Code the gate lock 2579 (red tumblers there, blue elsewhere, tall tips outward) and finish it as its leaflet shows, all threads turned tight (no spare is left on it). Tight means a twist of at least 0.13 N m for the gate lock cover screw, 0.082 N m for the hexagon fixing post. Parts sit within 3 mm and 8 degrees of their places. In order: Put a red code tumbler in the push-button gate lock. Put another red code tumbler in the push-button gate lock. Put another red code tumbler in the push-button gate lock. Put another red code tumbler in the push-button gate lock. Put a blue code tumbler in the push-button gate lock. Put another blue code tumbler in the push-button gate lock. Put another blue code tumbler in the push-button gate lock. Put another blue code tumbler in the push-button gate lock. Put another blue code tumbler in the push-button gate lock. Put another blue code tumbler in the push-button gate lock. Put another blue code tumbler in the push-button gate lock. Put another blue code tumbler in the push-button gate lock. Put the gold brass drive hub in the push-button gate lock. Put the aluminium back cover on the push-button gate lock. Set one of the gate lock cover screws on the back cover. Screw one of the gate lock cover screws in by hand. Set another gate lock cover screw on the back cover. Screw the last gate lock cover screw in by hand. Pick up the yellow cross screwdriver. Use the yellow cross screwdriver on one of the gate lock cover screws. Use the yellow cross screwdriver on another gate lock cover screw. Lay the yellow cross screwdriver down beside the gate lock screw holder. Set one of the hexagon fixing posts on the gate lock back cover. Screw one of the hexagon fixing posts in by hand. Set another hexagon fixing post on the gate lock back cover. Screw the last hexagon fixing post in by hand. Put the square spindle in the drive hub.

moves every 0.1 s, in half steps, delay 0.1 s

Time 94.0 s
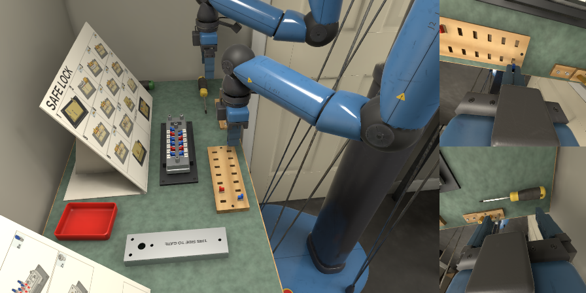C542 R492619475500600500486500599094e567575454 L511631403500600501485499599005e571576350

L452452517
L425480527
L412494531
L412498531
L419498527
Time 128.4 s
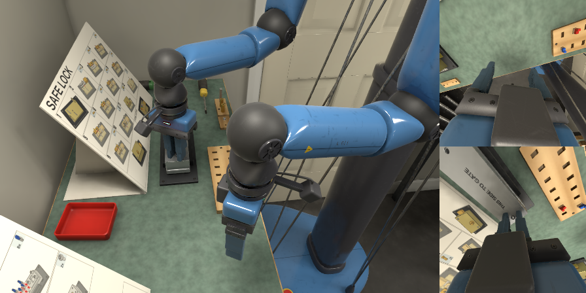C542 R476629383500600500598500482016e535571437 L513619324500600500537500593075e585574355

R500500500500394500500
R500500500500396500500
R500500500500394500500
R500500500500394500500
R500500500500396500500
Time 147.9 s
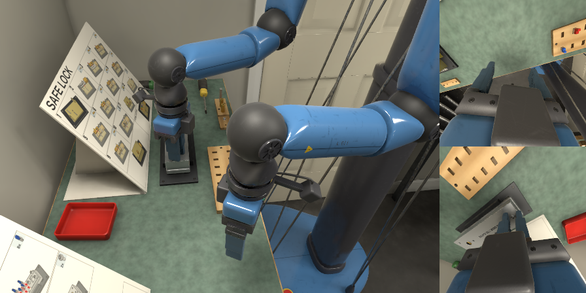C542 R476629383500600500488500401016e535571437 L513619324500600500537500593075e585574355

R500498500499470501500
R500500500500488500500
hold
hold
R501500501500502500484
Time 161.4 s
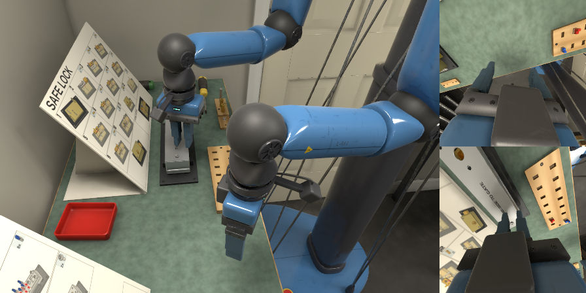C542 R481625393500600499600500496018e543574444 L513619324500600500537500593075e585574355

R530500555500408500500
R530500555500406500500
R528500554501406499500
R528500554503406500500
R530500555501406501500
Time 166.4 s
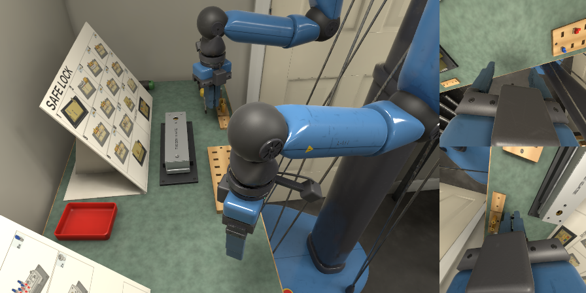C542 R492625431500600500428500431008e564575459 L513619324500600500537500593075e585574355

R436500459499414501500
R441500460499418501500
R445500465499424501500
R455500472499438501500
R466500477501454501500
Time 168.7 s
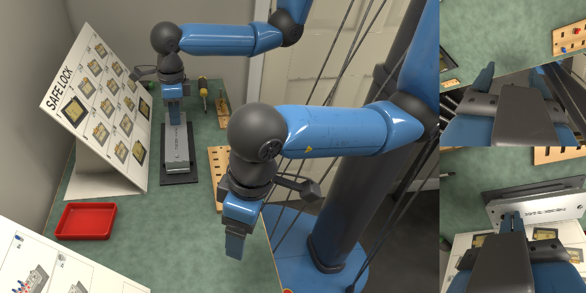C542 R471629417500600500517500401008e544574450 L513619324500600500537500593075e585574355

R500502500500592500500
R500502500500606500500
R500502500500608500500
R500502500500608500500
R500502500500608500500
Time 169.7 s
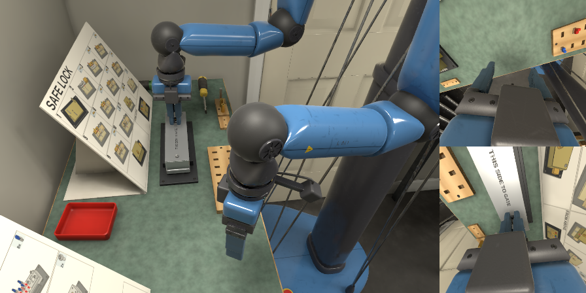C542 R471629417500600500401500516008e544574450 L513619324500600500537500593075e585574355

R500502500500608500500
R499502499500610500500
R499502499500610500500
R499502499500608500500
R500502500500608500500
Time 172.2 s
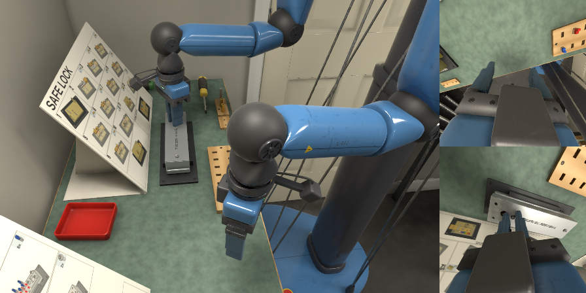C542 R471629417500600500559500420018e544574450 L513619324500600500537500593075e585574355

R500500500500492500500
R500500500500454500500
R500500500500416500500
R501500501500398500500
R501500501500394500500
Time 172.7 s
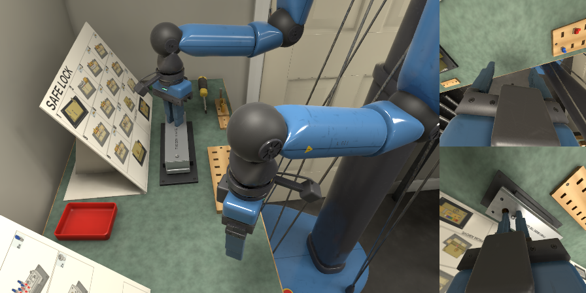C542 R471629417500600500593500462016e544574450 L513619324500600500537500593075e585574355

R500498500500394500500
R500498500500396500500
R500500500500396500500
R500500500500394500500
R500500500500394500500
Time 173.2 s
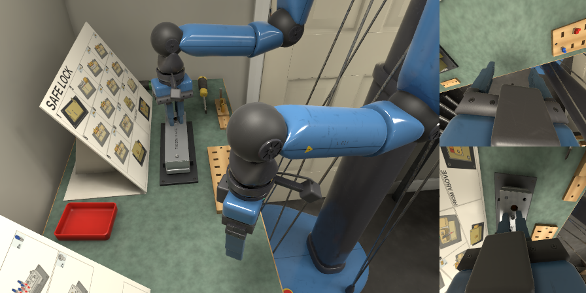C542 R471629417500600500580500559016e544574450 L513619324500600500537500593075e585574355

R500500500499396499500
R500500500499396499500
R500500500500394500500
R500500500500394500500
R500498500500396500500
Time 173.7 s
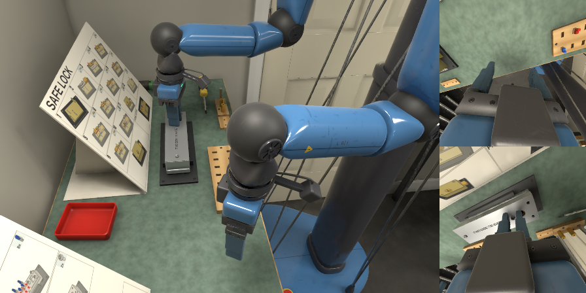C542 R471629417500600500492500600016e544574450 L513619324500600500537500593075e585574355

R500498500500396500500
R500500500500394500500
R500500500500394500500
R500500500500394500500
R500500500500396500500
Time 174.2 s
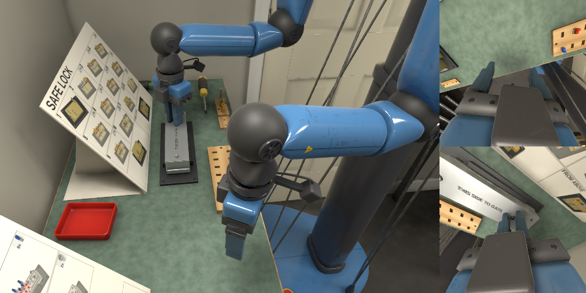C542 R471629417500600500411500545016e544574450 L513619324500600500537500593075e585574355

R500500500500396500500
R501498501500394500500
R501498501500394500500
R500500500500396500500
R500500500500396500500
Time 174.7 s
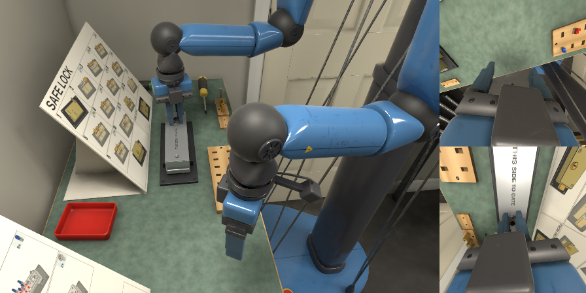C542 R471629417500600500415500448016e544574450 L513619324500600500537500593075e585574355

R500500500500394500500
R501500499500400500500
R501500499500426500500
R500498500500456500500
R500498500500480500500
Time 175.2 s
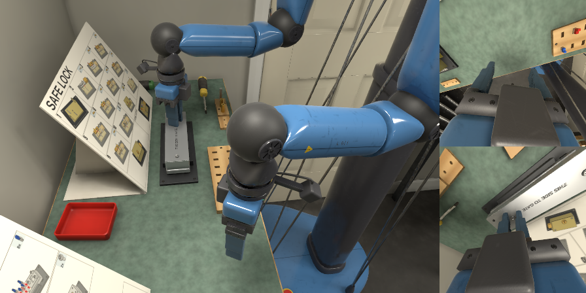C542 R471629417500600501476501403016e544574450 L513619324500600500537500593075e585574355

hold
hold
R501500501500502500484
hold
hold
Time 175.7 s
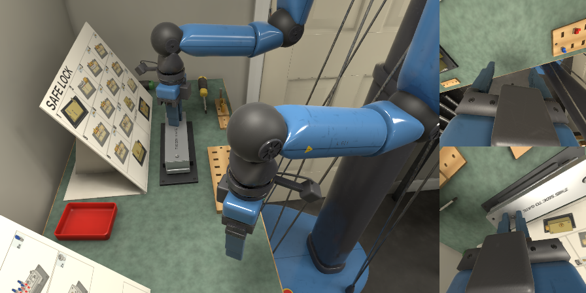C542 R471629417500600501478501402016e544574450 L513619324500600500537500593075e585574355

hold
hold
hold
R500500500500508500500
R500500500500546500500
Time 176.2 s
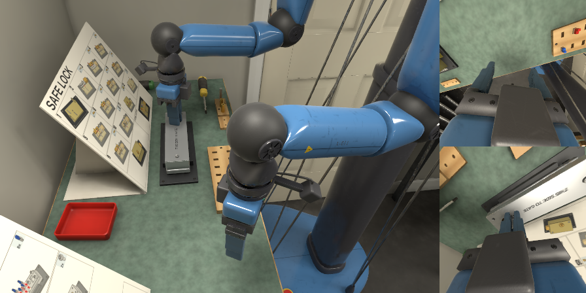C542 R471629417500600500475501403008e544574450 L513619324500600500537500593075e585574355

R500500500500586500500
R500500500500604500500
R500500500500608500500
R500500500500608500500
R500500500500608500500
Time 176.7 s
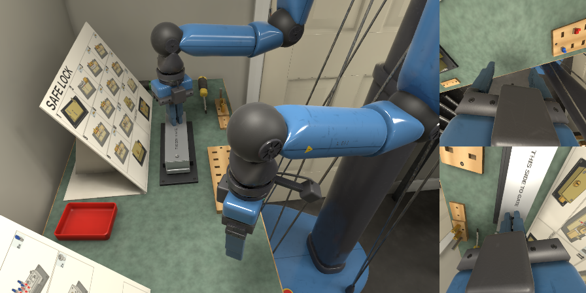C542 R471629417500600500407500464008e544574450 L513619324500600500537500593075e585574355

R500500500500608500500
R500500500500608500500
R500498500500608500500
R500498500500608500500
R500498500500608500500
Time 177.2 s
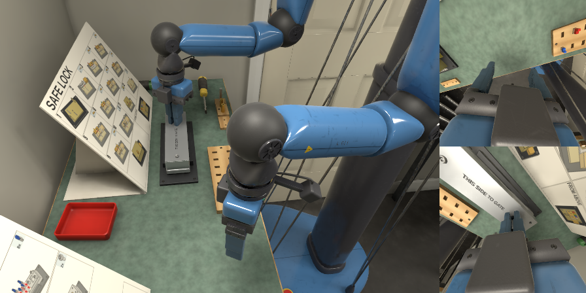C542 R471629417500600500422500562008e544574450 L513619324500600500537500593075e585574355

R500498500500606500500
R500498500500606500500
R500498500500608500500
R500498500500608500500
R500498500500608500500
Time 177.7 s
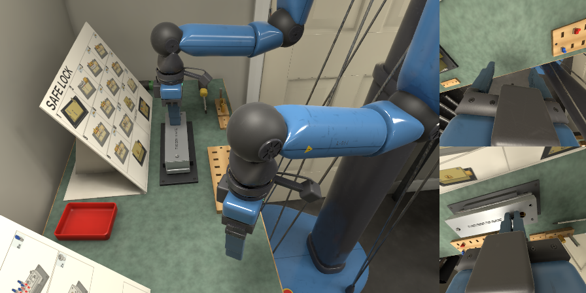C542 R471629417500600500514500599008e544574450 L513619324500600500537500593075e585574355

R500498500500608500500
R500498500500608500500
R500498500500608500500
R501498499500608500500
R501498499500608500500
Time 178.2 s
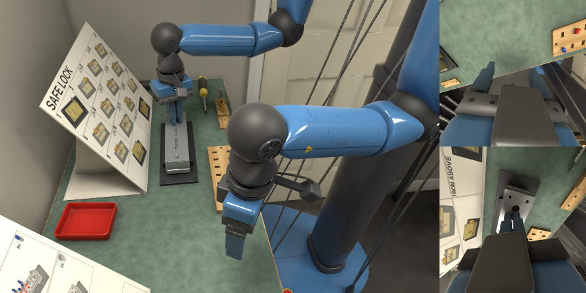C542 R471629417500600500593500537008e544574450 L513619324500600500537500593075e585574355

R500498500500608500500
R500498500500608500500
R500498500501608501500
R500498500501608501500
R500498500500600500500
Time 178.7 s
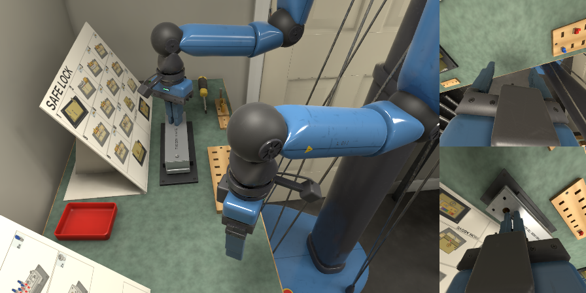C542 R471629417500600500579500439008e544574450 L513619324500600500537500593075e585574355

R500498500500562500500
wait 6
R500496500
hold
hold
R500496500500500500510
R500496500500500500508
hold
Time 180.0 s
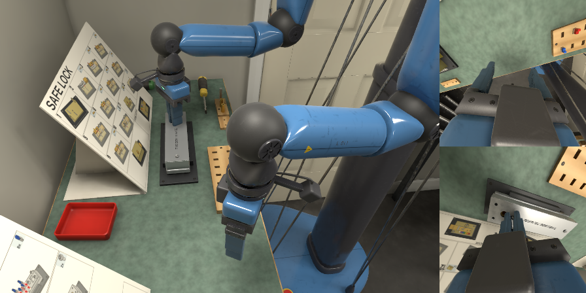C542 R471629417500600500560500420008e544574450 L513619324500600500537500593075e585574355

hold
hold
hold
R500502500500476500500
R500502500500432500500
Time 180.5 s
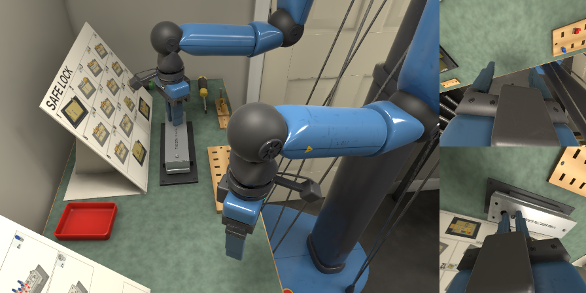C542 R471629417500600500562500421016e544574450 L513619324500600500537500593075e585574355

R500500500500404500500
R500498500500396500500
R500498500500396500500
R501500501500396500500
R501500501499394499500
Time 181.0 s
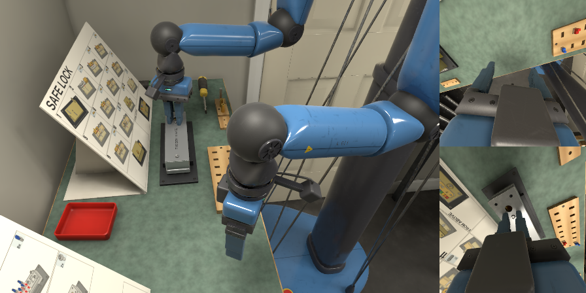C542 R471629417500600500600500502016e544574450 L513619324500600500537500593075e585574355

R500500500499394499500
R500500500500396500500
R501500499500394500500
R501498499500394500500
R500498500500394500500
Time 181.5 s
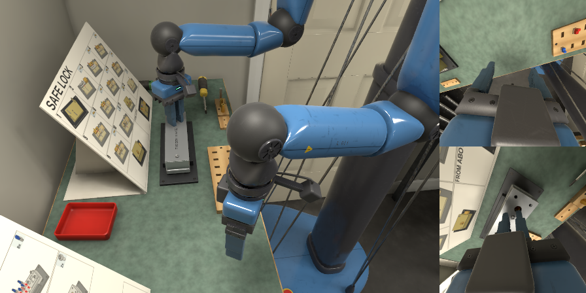C542 R471629417500600500550500586016e544574450 L513619324500600500537500593075e585574355

R500500500500396500500
R500500500500396500500
R500500500500394500500
R500500500500394500500
R500500500500396500500
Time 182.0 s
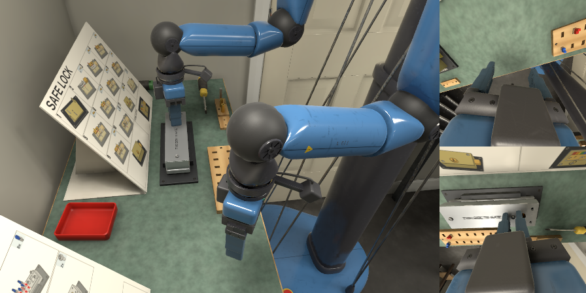C542 R471629417500600500453500588016e544574450 L513619324500600500537500593075e585574355

R500498500500396500500
R500498500500396500500
R500500500500394500500
R501500501500394500500
R501500501500394500500
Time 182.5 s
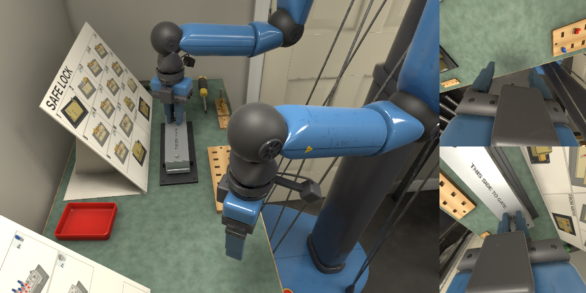C542 R471629417500600500400500506016e544574450 L513619324500600500537500593075e585574355

R500500500500396500500
R500500500500396500500
R500498500500394500500
R500498500500394500500
R500500500500412500500
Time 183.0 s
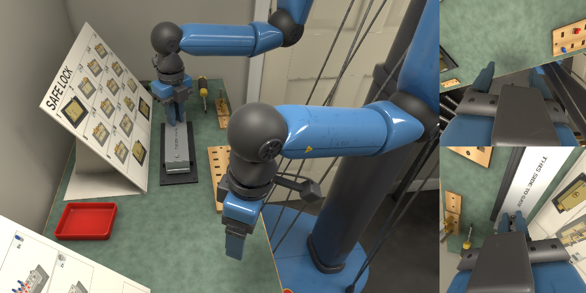C542 R471629417500600500443500418016e544574450 L513619324500600500537500593075e585574355

R500500500500442500500
R500500500500470500500
R500500500500490500500
hold
hold
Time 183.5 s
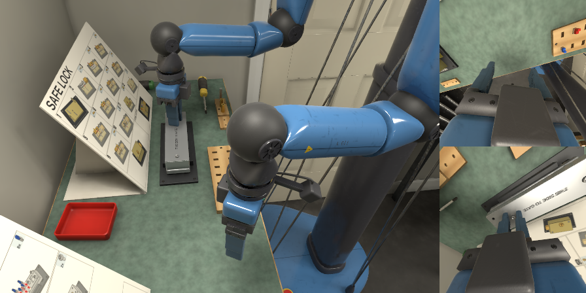C542 R471629417500600500478500403016e544574450 L513619324500600500537500593075e585574355

R500500500500500500484
hold
hold
hold
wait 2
R500498500500526500500
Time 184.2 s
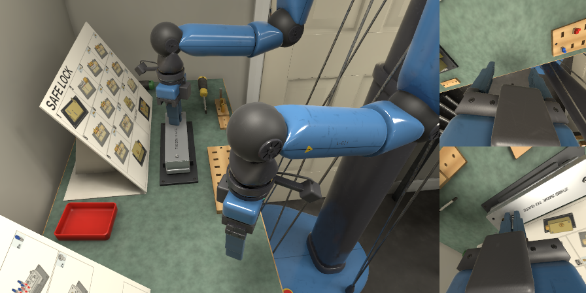C542 R471629417500600500478500402008e544574450 L513619324500600500537500593075e585574355

R500498500500570500500
R500498500500598500500
R500498500500606500500
R500498500500608500500
R500498500500608500500
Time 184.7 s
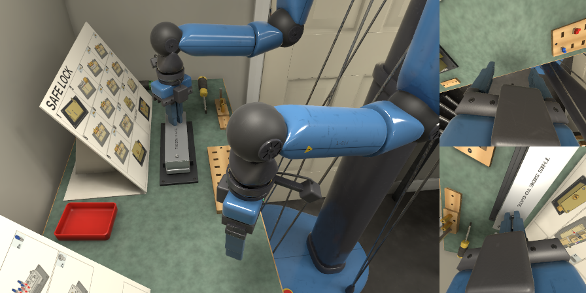C542 R471629417501600500416501445008e544574450 L513619324500600500537500593075e585574355

R500498500501606501500
R500498500501608501500
R500498500500608500500
R500498500500608500500
R500498500500608500500
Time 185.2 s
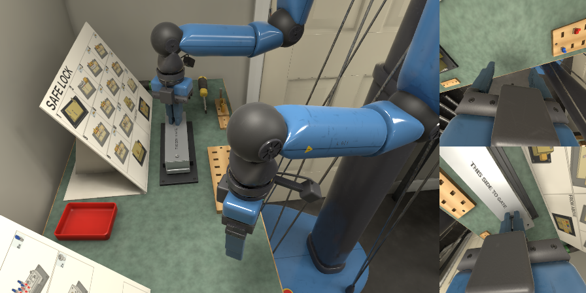C542 R471629417500600500410500544008e544574450 L513619324500600500537500593075e585574355

R500498500500608500500
R500498500500608500500
R500498500500608500500
R500498500500608500500
R500498500501608501500
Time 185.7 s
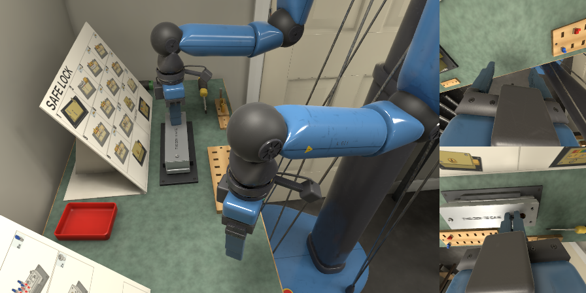C542 R471629417501600500494500600008e544574450 L513619324500600500537500593075e585574355

R500498500501608501500
R500498500500608500500
R500498500500608500500
R500498500500606500500
R500498500500608500500
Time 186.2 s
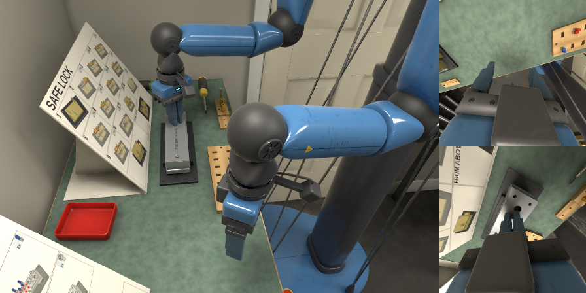C542 R471629417501600500583499556008e544574450 L513619324500600500537500593075e585574355

R500498500501608501500
R500498500501608501500
R500498500500608500500
R500498500500608500500
R500498500500608500500
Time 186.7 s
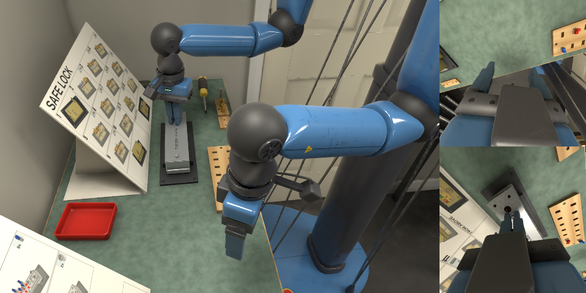C542 R471629417501600500590499457008e544574450 L513619324500600500537500593075e585574355

R500498500501584501500
R500498500501538501500
hold
hold
R500498500500500500510
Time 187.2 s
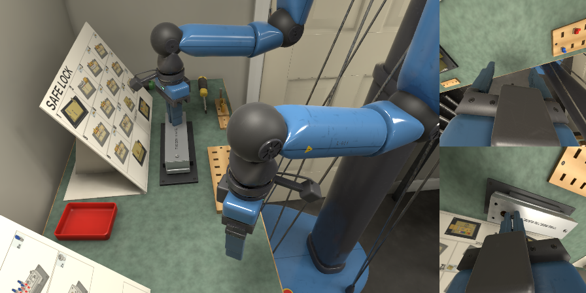C542 R471629417500600501559500420008e544574450 L513619324500600500537500593075e585574355

R500498500500500500508
hold
hold
R501498501500492500500
R501500501500454500500
R500500500500416500500
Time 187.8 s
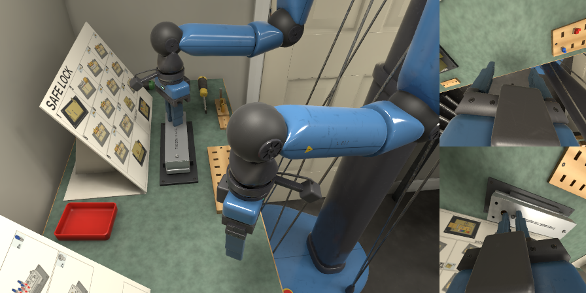C542 R471629417500600500571500430016e544574450 L513619324500600500537500593075e585574355

R500500500499400499500
R500500500499396499500
R500500500500394500500
R501500499500394500500
R503500500500394500500
